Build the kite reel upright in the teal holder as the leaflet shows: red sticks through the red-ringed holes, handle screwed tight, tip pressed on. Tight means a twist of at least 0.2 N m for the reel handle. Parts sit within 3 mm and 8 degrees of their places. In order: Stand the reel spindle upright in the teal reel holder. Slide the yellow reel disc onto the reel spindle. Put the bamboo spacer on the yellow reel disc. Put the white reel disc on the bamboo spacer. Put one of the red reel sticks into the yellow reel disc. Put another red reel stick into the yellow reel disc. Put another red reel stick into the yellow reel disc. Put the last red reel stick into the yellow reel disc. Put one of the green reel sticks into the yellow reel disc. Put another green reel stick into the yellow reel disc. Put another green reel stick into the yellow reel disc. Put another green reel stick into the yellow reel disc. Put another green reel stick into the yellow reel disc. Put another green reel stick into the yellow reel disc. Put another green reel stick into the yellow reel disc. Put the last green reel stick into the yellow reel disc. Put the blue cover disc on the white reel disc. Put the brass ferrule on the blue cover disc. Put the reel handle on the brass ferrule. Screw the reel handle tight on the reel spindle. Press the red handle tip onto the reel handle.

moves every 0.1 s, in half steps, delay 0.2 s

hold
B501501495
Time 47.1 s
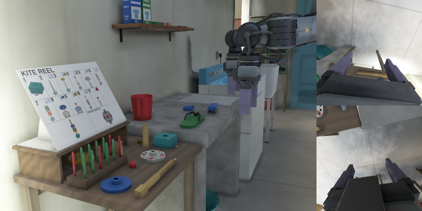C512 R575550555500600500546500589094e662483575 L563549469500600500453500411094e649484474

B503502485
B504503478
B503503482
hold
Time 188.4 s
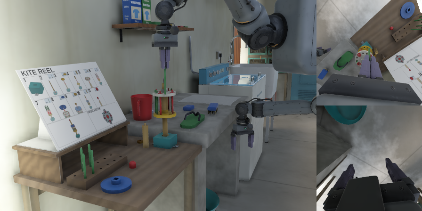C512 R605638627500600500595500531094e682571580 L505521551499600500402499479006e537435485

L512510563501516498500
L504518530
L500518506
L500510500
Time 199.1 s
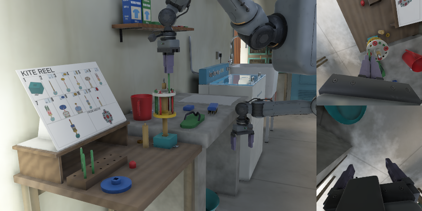C512 R605638627500600500595500531094e682571580 L507530559500600500446500584006e529439490

L500552500
L498534499e487508509
L498522499
L500512500
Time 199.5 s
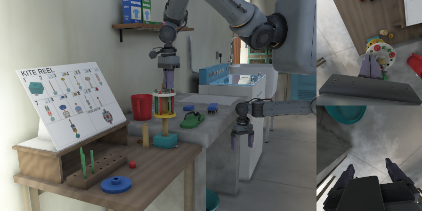C512 R605638627500600500595500531094e682571580 L507545559500600500445500584006e523445493

hold
hold
hold
L500500500500500500510
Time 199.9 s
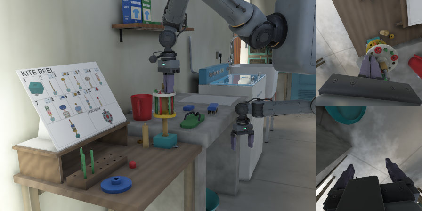C512 R605638627500600500595500531094e682571580 L507548559500600500445500584006e522446494

hold
hold
hold
hold
hold
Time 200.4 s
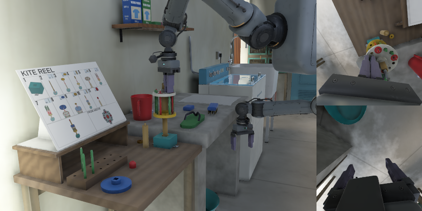C512 R605638627500600500595500531094e682571580 L507548559500600500445500584013e522446494

L500496500
L498480499
L492468492500502500500
L470488465500506500500
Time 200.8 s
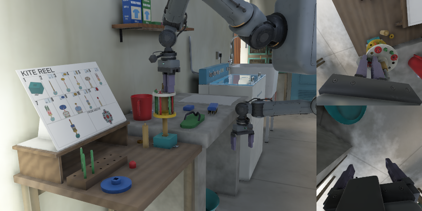C512 R605638627500600500595500531094e682571580 L507548559500600500445500584016e522445494

L446516438500508500503
L433530424500510500500
L432532422500510500500
L431532424500510500500
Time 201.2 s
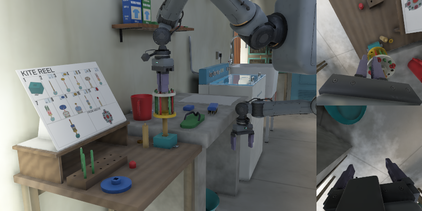C512 R605638627500600500595500531094e682571580 L499547550500600500449500586016e526443490

L431532424499510502503
L432532422499510502500
L432534422500510500500
L434534422500510500500
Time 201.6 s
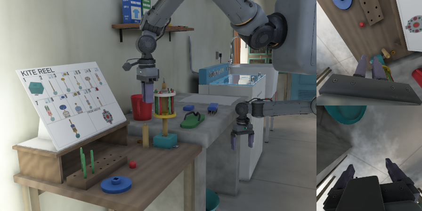C512 R605638627500600500595500531094e682571580 L484554533500600500456500590020e528443487

L433532424499512502500
L433532424499512502500
L432532422499510502503
L432532422499510502500
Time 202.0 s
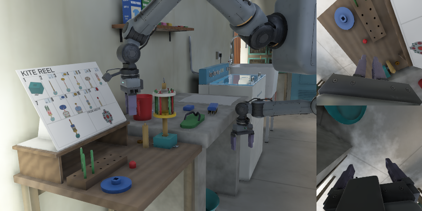C512 R605638627500600500595500531094e682571580 L471560517500600500463500593020e525446487

L431532424500510500504
L433534424500510500500
L433534424499510502505
L436534429499510502500
